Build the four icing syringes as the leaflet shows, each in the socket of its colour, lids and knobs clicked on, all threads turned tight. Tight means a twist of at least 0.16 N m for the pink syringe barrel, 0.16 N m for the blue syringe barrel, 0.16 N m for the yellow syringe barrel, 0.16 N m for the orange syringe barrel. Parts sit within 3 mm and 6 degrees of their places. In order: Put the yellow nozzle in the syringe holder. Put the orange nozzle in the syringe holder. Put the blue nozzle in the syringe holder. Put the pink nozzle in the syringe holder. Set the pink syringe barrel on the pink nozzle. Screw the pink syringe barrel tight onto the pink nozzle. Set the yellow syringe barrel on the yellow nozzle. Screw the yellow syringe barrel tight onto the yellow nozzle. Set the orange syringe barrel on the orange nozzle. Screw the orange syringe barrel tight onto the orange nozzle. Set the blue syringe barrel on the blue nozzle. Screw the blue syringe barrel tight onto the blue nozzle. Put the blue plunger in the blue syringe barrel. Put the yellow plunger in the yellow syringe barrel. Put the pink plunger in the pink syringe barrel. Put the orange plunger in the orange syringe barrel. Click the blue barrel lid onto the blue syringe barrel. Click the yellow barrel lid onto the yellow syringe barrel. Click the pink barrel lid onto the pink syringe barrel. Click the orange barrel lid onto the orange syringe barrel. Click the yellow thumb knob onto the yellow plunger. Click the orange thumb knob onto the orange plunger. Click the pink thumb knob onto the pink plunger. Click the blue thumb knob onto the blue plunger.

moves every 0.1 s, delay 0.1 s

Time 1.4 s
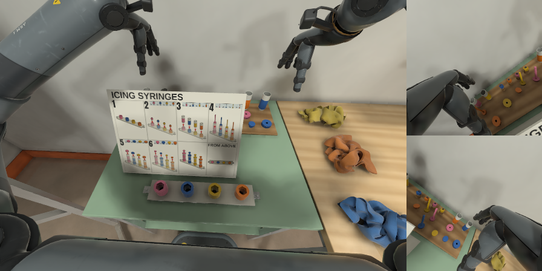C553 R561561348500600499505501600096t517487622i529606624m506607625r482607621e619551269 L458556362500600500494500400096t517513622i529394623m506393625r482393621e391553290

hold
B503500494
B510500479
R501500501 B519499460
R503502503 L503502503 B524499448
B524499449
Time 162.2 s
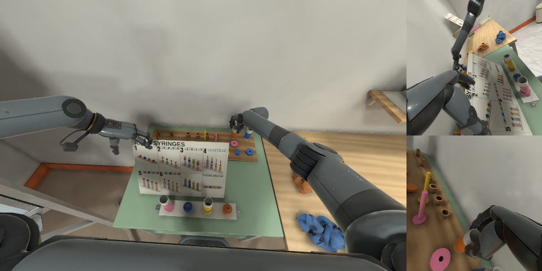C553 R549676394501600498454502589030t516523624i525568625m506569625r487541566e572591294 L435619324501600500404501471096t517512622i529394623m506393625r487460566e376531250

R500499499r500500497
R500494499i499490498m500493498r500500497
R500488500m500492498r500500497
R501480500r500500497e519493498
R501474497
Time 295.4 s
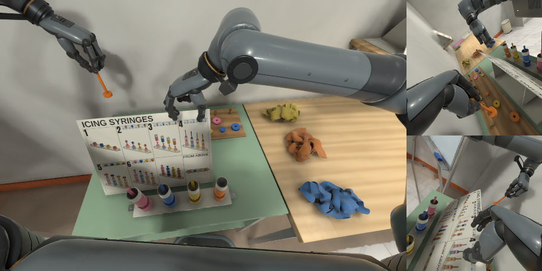C553 R496577331501600499403501523052t517512624i527581625m506581624r487540567e600542292 L419556358499600501401500489000t517462623i524447625m506444625r487459561e385530276

R543495543500505500500 L544475468500494499500
R543495544500505500500e511499490 L549486465499496499500
R543500544500505499500e507501494 L551496465
R542506544500504499500e505502495 L552502464
R540516542500504500500e502507499 L551506464500502499500
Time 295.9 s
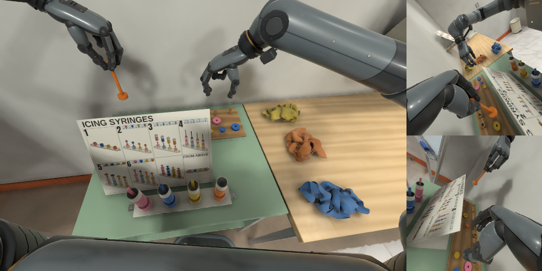C553 R518577352501600498405502531052t517512624i527581625m506581624r487540567e605543288 L443552341499600500401499483000t517462623i524447625m506444625r487459561e380526264

R538524539501504500500 L550508465500505499500
R535534535501504499500 L551508465500508499500
R530543531500504499500 L550508465500510499500m500503498r500499499
R524550525500503500500 L549507466500513499500
R519554520501502500500e497521502 L548508467499515500500
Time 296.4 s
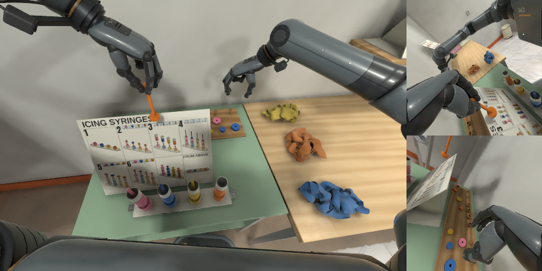C553 R537600371501600497407502537052t517512624i527581625m506581624r487540567e604553289 L472557319499600500400499502000t516462623i524447625m506445624r487459561e381525266

R515557515501502500500e496520502 L547509467499517500500e513498527
R511559511 L546509468500519499500e516498530
R507559508 L545510469500520499500e520500534
R504557505501501499500 L543513470500521499500e524503537
R502550502 L542518471500522499500e529506539
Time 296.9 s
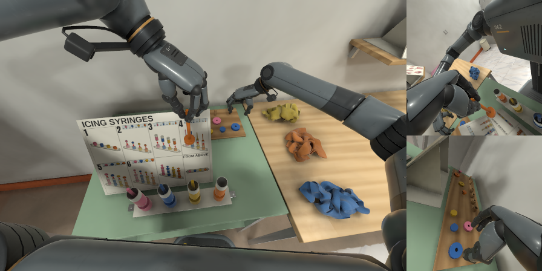C553 R541629375501600498408502538052t517512624i527581625m506581624r487540567e600565290 L494562304499600500406499534000t516462623i524447625m506445624r487458561e391525284

R501538501 L539522472499522499500e532506537
R500527500 L535528475499522499500e533510535
R500517500 L530533479500520499500
R500509500 L521536485500514499500
R500505500 L511534491500508500500
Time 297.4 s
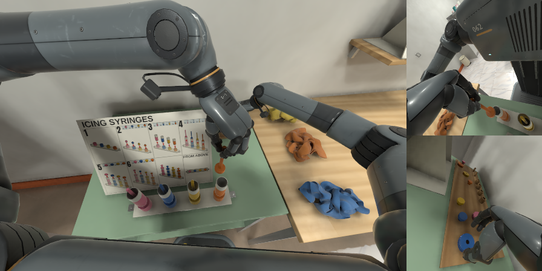C553 R542643375501600498408502539052t517512624i527581625m506581624r487540567e597571291 L512580291499600499426499567000t516462623i524447625m506445624r487458561e408531301

L504526495
L501518498501501499500
L500510500
L500505500
L500502500
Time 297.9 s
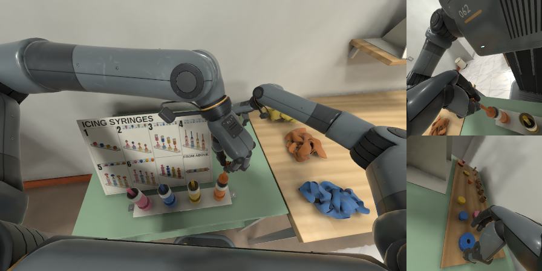C553 R542643375501600498408502539052t517512624i527581625m506581624r487540567e597572291 L513587291499600500427499568000t516462623i524447625m506445624r487458561e410536304

hold
hold
hold
L499501498
L498502496
L498503496
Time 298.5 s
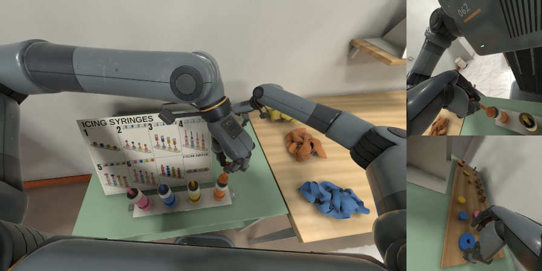C553 R542643375501600498408502539052t517512624i527581625m506581624r487540567e597572291 L512588290499600500427499568000t516462623i524447625m506445624r487458561e409536303

L499504498e500498499
L500505499
L500504500
L500504500
L500505500
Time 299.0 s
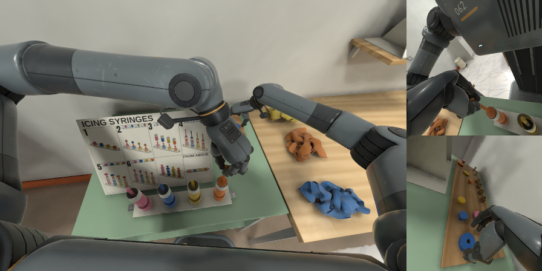C553 R542643375501600498408502539052t517512624i527581625m506581624r487540567e597571291 L512590289499600500427499568000t516462623i524447625m506445624r487458561e409535303

R500500500 L500504500
hold
hold
Lm500502500r500500501
hold
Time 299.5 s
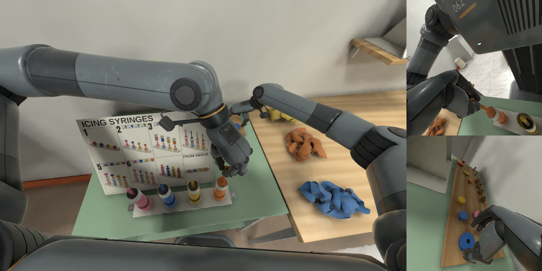C553 R542643375501600498408502539052t517512624i527581625m506581624r487540567e597571291 L512591289499600500427499568000t516462623i524447625m506445624r487458561e409536303

R500501500 L500502500t501493498i500504499m500503499
R500504501 L500507500t501488496i500506498m500506497r500500499
R500507501 L499514500t501486495i499507497m500507496r500500497
R500510500 L499522501
R500510500 L500527501i500505498r500499497
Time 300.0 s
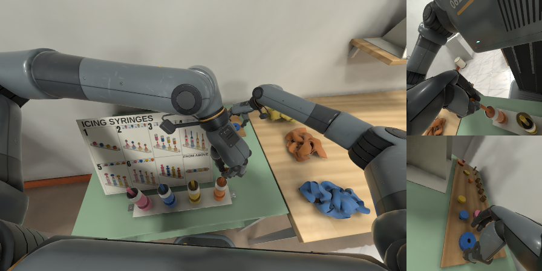C553 R542645376501600498408502539052t517512624i527581625m506581624r487540567e596573291 L512596290499600500427499568000t516460623i524449624m506445624r487458559e409539304

R500508500 L500529501t501488496i500503499e503509503
R500505500t500507500i500495500m500495500 L500525500500500500500t501487496i500503499m500509496
R500503499 L500517500t502485495i500504499m500510495
R500502499i500495500m500495500 L499511500t501487495r500500499
Rt500504500i500495500m500495500 L499506500t501490496i500503499m500509496
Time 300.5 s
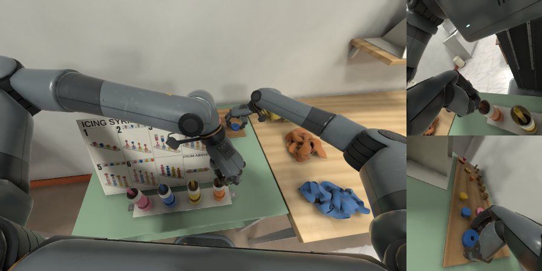C553 R542649375501600498408502539042t517518624i526576625m506577624r487540567e595574291 L512608290499600500427500568000t517459623i524450624m506444624r486457557e410543305

R500500500t500504500i500495500m500496500 L500503500t500494498i500501499m500505498
Rt500499500i500499500m500495500 L500501500t500499500i500499500m500501500r500500501
Rt500506499i500497499m500498499 Lt500501500m500499500
Rt501514497i500494498m500496498r500500497 Li500498500m500498500
Rt502521495i499491498m500493497 Lt500501500i500497500m500498500
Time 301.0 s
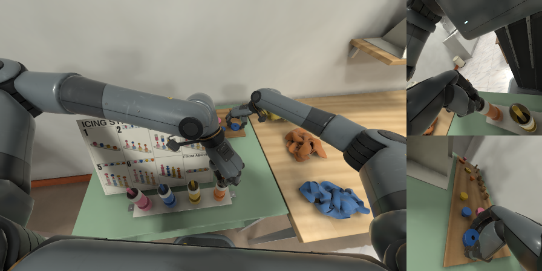C553 R542649376501600498408502539038t517519624i526573624m506573624r487540566e595574291 L512609290499600500427500568000t517461623i524450624m506443625r486457557e410544305

Rr500500497 Lt500502500i500496500m500497500
R500497500t502519496i499490499m500491498r500500497 L500497500t500508500i501488501m500492500r500501503
R500491500r500500497 L500491500t500510500i502483501m500489500r500501505
R500482498500499500500i499490498r500500497 L499482501t500504500i501489500m500495499r500501505
R499472494500497500500r500500497 L498471502t500506500i501488500m500494499r500501505
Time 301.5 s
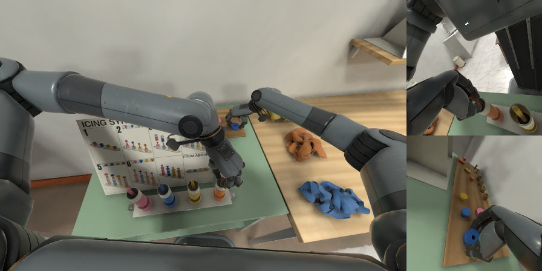C553 R542645375501600498408502538036t517521623i526573625m506573624r487541561e597573290 L512605290499600500427500568020t517469623i525435624m506431625r487459562e410542304

R498464488500493500500 L492464508500498500500t500510500i501485499m500490499r500501504
R497460479500487500500r500501498e515481494 L481462519500496500500t500516500i502480499m500483499e482482485
R495460470500482500500e515482493 L471464529499494500500t500514500i502481498m500483498r500500502
R492465462499478500500e514485491 L465468537499493500500t500509500i501493500m500492500r500500501
R490470458499476500500r500501499e512487491 L461474541500492501500i500504501m500503501
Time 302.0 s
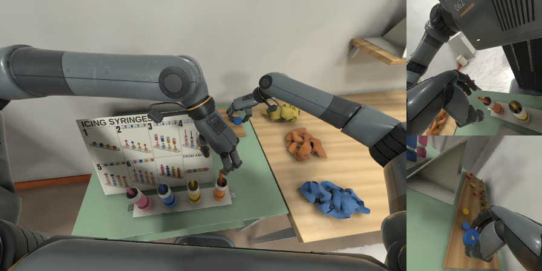C553 R540626365502600499402502517036t517521623i526572625m506573624r487541558e605564286 L503588300500600500422500563056t517485623i527411623m506412623r487460566e399534296

R488475456499475500500e510489492 L460478543500492501500i499508502m500507502
R486479455499476501500e507493494 L459482544500492501500
R483482454499476501500e505493496 L458484544500492501500
R480484452499477500500 L458486545500491501500m500501500
R476485452499479499500 L458487545500491501500
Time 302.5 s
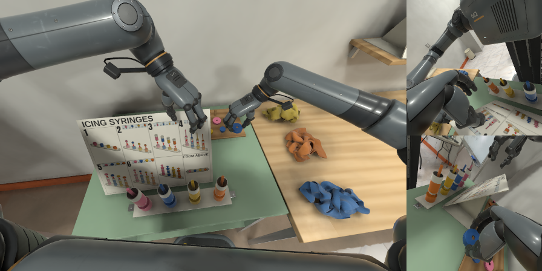C553 R532614341501600500404501472036t517521623i526572625m506573624r486542557e609559283 L481576323500600500414500551052t516487623i527419625m506418625r487460567e391533286

R472486452498481500500 L457490545500492500500
R469486452498483500500 L457495545500492500500
R465486453499486500500 L457504545500491501500e502502504
R461486455500489500500 L459515544500491501500
R458486457499493501500e486497515 L462526540500492501500
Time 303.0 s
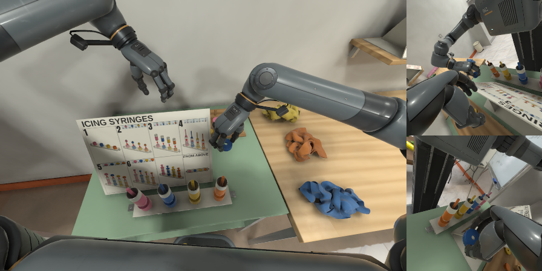C553 R513605313502600500418501443036t517521623i526572625m506573624r486542557e606558286 L456575350501600500406501534052t516487623i527419625m506419625r487460567e390535287

R455487459499496501500 L467539535501494501500
R453488462499499500500 L473548530501495501500
R450489465500503500500 L478555523501495501500e504520509
R449491468500506501500 L483560517501496501500e505519509
R449494471500508501500 L488562513e507522510
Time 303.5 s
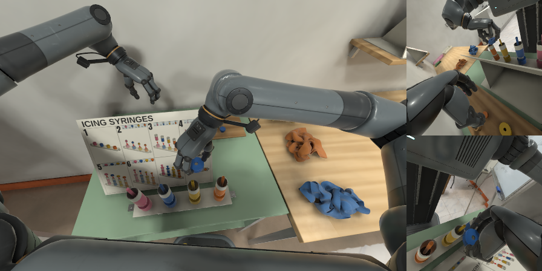C553 R487599293503600500417502444036t517521623i526572625m506573624r486542557e592556298 L442601365501600500403501525052t516487623i527419625m506419625r487460567e393545292

R453499476500509501500 L491563510501498500500e507525508
R463506483500509501500 L494563507
R475513490500507501500 L497559504
R488515496 L499548501
R498513499 L500536500
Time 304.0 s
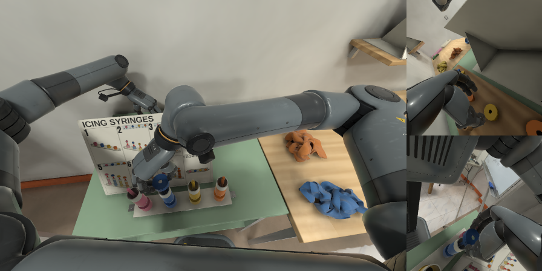C553 R470603285503600500411503454036t517521623i526572625m506573624r486542557e578557304 L439632369501600500403501523052t516487623i527419625m506419625r487460567e398559296

R501508500 L501525500
R500504500500500501500 L501516500500499501500
L500508500
L500504500
Le501497502
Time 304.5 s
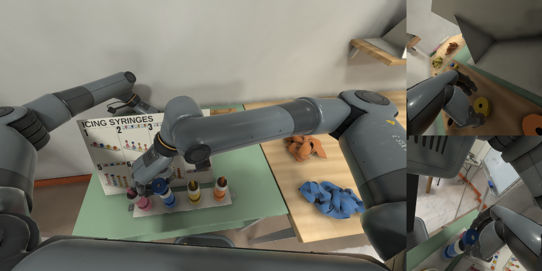C553 R470606285502600500411502454036t517521623i526572625m506573624r486542557e578559304 L439640369500600500402500522052t516487623i527419625m506419625r487460567e400564297

hold
hold
hold
R502501501
R503502502499500499500
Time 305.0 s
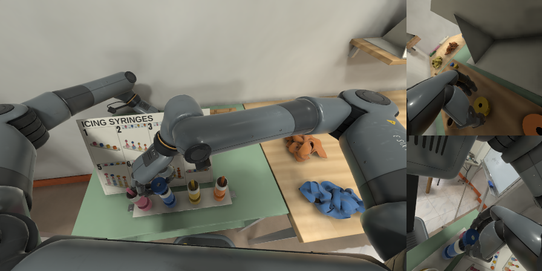C553 R470605285502600500411502454036t517521623i526572625m506573624r486542557e578558304 L439640369500600500402500522052t516487623i527419625m506419625r487460567e400562298

R502505502
R501507501
R500505500
R500502499
hold
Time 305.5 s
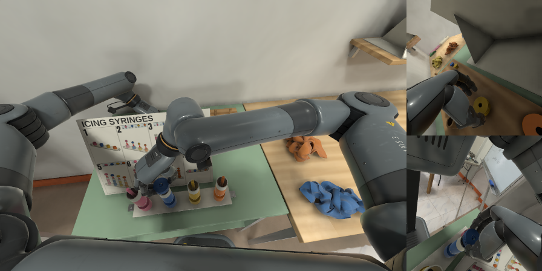C553 R471608286503600499411502454036t517521623i526572625m506573624r486542557e579560304 L439640369500600500402500522052t516487623i527419625m506419625r487460567e400562297

R500500500
hold
R500500500
R500501500501500499500
R498505499503500495500
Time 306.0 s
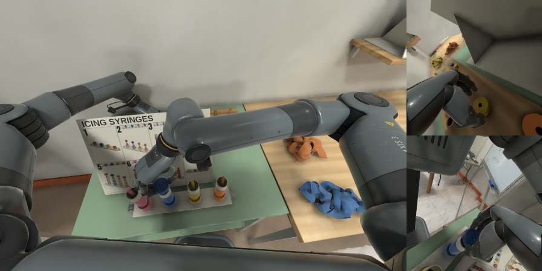C553 R471608286503600499411503454036t517521623i526572625m506573624r486542557e578559304 L439640369500600500402500522052t516487623i527419625m506419625r487460567e400562297

R496509498504500492500
R496510498504500492500
R498509499503500494500
R501506500502500497500
R502503501
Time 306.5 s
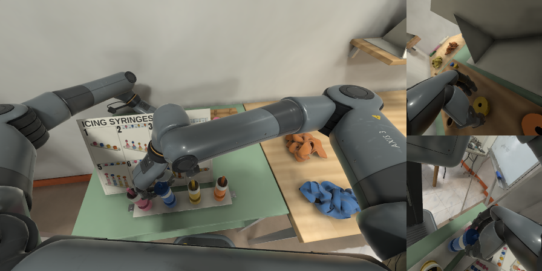C553 R470613285515599505412516455036t517521623i526572625m506573624r486542557e572557306 L439640369500600500402500522052t516487623i527419625m506419625r487460567e401562297

R503502501
R502503501500500501500
R502504501498500505500
R502506500495500508500
R502508500495500508500
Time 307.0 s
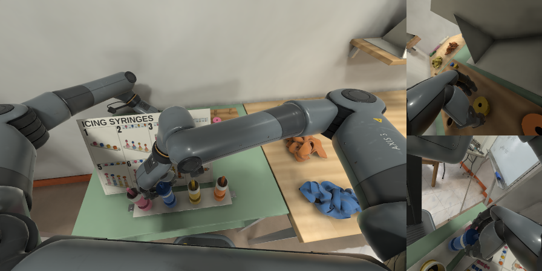C553 R471615286507600501411507455036t517521623i526572625m506573624r486542557e576561305 L439640369500600500402500522052t516487623i527419625m506419625r487460567e400562298

R501510500497500506500
R500509500499500503500
R500510500499500501500
R500509501
hold
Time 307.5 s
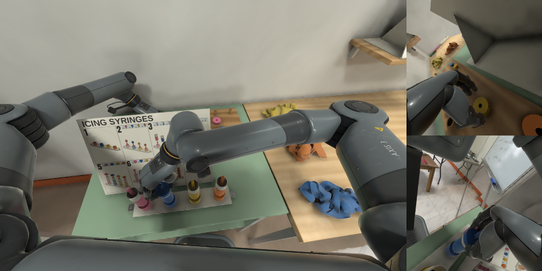C553 R470617286501600499411501454036t517520623i526572624m506572624r486542557e579564303 L439640369500600500402500522052t516487623i527419625m506419625r487460567e400562298

hold
hold
Le501497502
Le503488504
Le505482506
Le506481506
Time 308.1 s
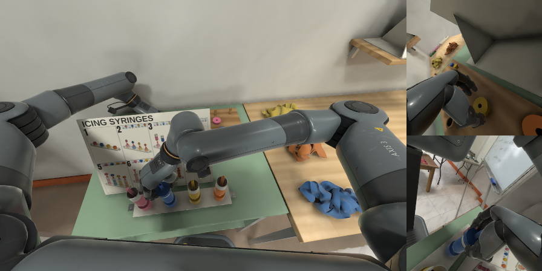C553 R470617286501600499411501454036t517520623i526572624m506572624r486542557e579564303 L439640369500600500402500522052t516487623i527419625m506419625r487460567e402558299

L499500501500501500500e507484506
Le509484507
Le510485508
L500500501e510484507
Le510486506
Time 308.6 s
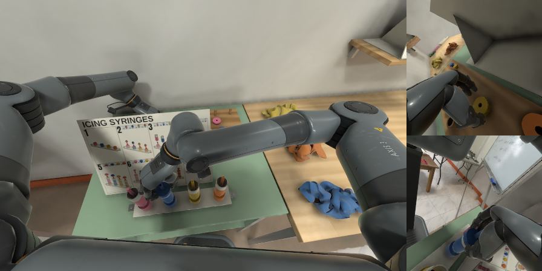C553 R470617286501600499411501454036t517520623i526572624m506572623r486542557e579564303 L439640369501600500403500523052t516487623i527419625m506419625r487460567e406551303

Re500501500 L499499501e510487506
Le510488505
hold
L500501500500500500500
hold
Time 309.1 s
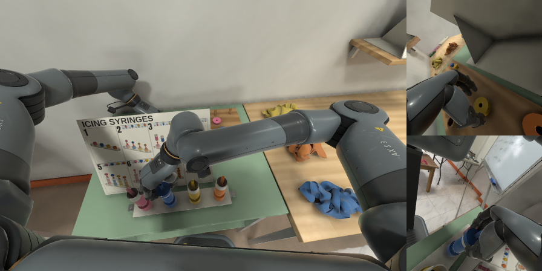C553 R470617286501600499411501454036t517520623i526572624m506572623r486542557e578564303 L439640369501600500403501522052t516487623i527419625m506419625r487460567e408548304

R501506500t501514498i499494499m500494499
R501502500t500504500i500498500m500498500 L500497500500502500500
R501498501t500499500i500501500m500501500 L500495500500505500500
R500498501i500502500m500502500 L500496500500509500500e502506502
R500497500t500499500i500502500m500502500e499495501 L501499500500512500500e504513503
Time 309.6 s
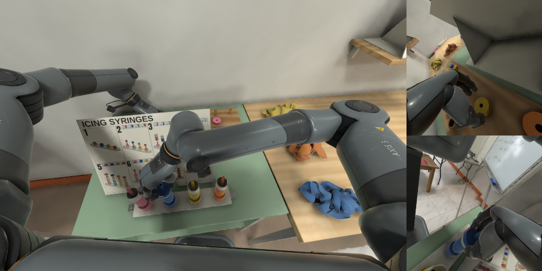C553 R471616286502600499411501454040t516518624i526574624m506574624r486542557e579563303 L439638369501600501405501530052t516487623i527419625m506419625r487460567e408548304

R500492500t500498500i500502500m500502500 L500503500499509500500
R500486500t500496500i500503500m500503500 L500506500500505500500
R502476501i500503500r500499503 L500507499500502500500e500508499
R506464504i500503500m500502500r500499505 L500503500e497507498
R514457510500501500500t501500500m500502501r500499505
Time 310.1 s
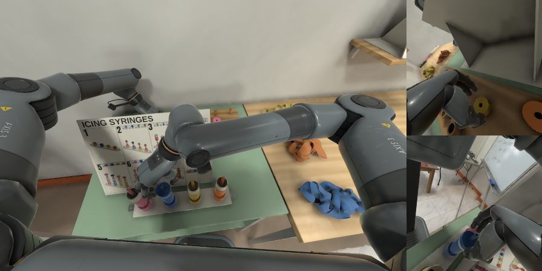C553 R472606287502600499411501454047t516514624i526578624m506577624r487541560e580558303 L439641369501600500408501539052t516487623i527419625m506419625r487460567e410554305

R525457518r500499505 L500500500
R536464527500501499500r500499505
R544474533500501499500
R548484537500502500500e536493477 Le500500500
R550493539e534496476
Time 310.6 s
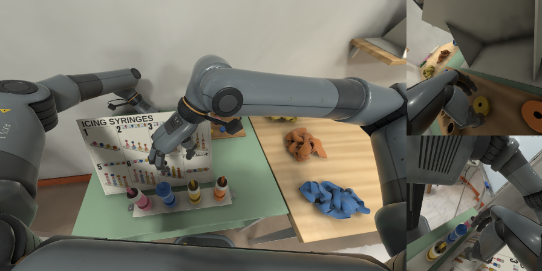C553 R491588301501600499410501457048t517515624i526578624m506579625r487540566e597551295 L439640369501600500408501539052t516487623i527419625m506419625r487460567e409554305

R551499539499502499500e529499477
R551503539499502499500e525501479
R550505539500502499500e520501481
R551505539e516500484
R550505538500502500500
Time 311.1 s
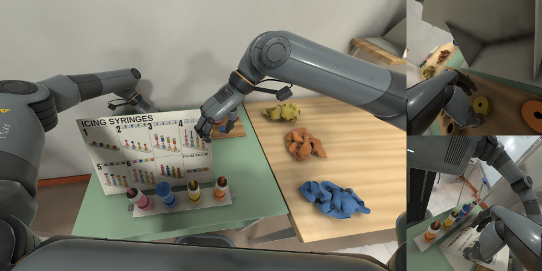C553 R516589320501600498409500459048t517515624i526578624m506579625r487540566e609551284 L439640369501600500408501539052t516487623i527419625m506419625r487460567e409554305

R548506536
R542505531500501499500
R533504525500501499500
R524503518
R515502512501501499500
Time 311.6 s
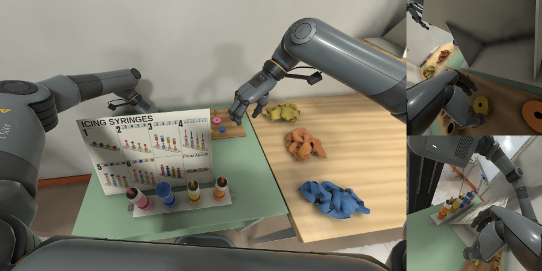C553 R538591336500600498408499461048t517515624i526578624m506579625r487540566e612552280 L439640369501600500408501539052t516487623i527419625m506419625r487460567e409554305

R507501506
R502500501
hold
hold
R498504504500501500500t500498500i500502500m500502500 L501503499
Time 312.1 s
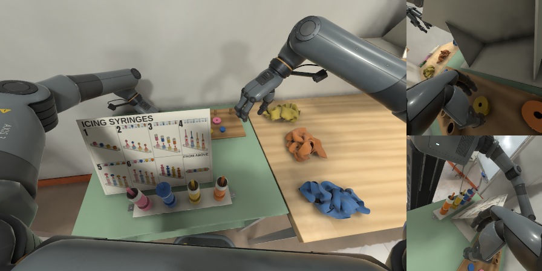C553 R541591338501600499408500462048t517515624i526578624m506579625r487540566e612552280 L439640369501600500408501539052t516487623i527419625m506419625r487460567e409554305

R495509509500503500500 L501507499
R492515517500506500500i500502500 L501509500e500510499
R488521524500509500500 L500510500
R485529531500512500500 L500509500
R482534537500514500500e479513520 L500506500500499500500t500498500i500503500m500503500
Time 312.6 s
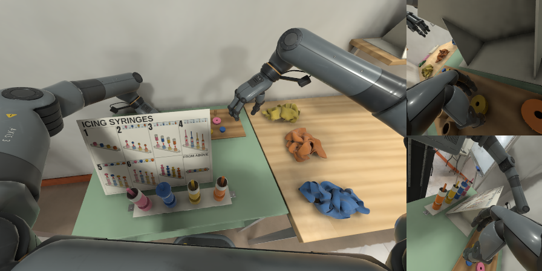C553 R536601349501600498403501475052t517513624i527581624m506581625r487540566e606557286 L439645369501600500408501539052t516487623i527419625m506419625r487460567e410558305

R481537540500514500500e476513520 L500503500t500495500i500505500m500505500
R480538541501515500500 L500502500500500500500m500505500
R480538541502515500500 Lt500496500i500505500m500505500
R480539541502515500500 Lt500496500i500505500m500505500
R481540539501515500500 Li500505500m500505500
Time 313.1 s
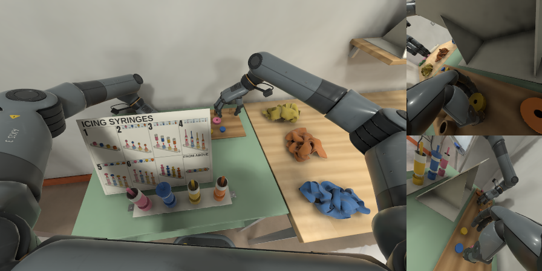C553 R525622371501600497400501502052t517513624i527581624m506581625r487540566e590566297 L439646369501600500408501538040t517482623i526426625m506426625r487460567e410558305

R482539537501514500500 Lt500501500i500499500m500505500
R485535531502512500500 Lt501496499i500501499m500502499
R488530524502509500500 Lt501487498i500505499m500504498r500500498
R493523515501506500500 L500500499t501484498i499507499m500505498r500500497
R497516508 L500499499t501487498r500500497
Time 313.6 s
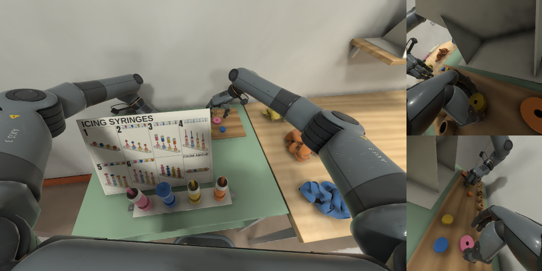C553 R518640385501600497402501521052t517513624i527581624m506581625r487540566e571572303 L439646369501600500408501538037t517480623i526427624m506428624r487460565e410558305

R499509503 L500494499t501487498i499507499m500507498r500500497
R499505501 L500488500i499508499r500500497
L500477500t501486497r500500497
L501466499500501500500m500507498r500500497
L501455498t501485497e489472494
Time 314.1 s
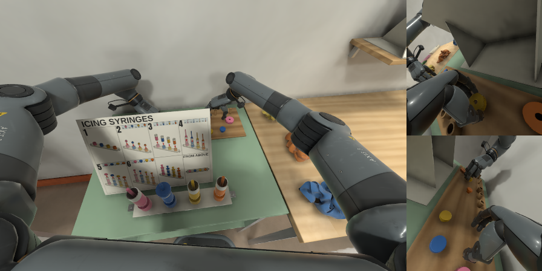C553 R518643386501600498402501522052t517513624i527581624m506581625r487540566e568573303 L439636369501600500408501539036t517480623i526427625m506428624r487459560e407553303

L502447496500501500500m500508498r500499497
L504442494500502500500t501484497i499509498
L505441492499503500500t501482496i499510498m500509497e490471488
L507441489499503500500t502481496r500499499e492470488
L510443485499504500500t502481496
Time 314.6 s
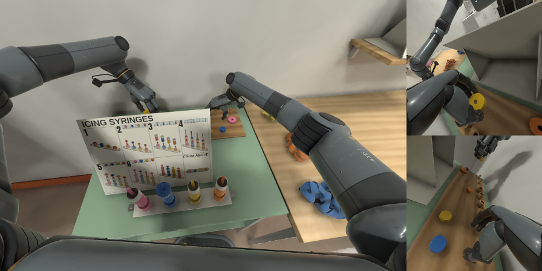C553 R518643386501600498402501522052t517513624i527581624m506581625r487540566e568573303 L442606365500600501409500542035t516480623i526428625m506428624r487458557e400536297

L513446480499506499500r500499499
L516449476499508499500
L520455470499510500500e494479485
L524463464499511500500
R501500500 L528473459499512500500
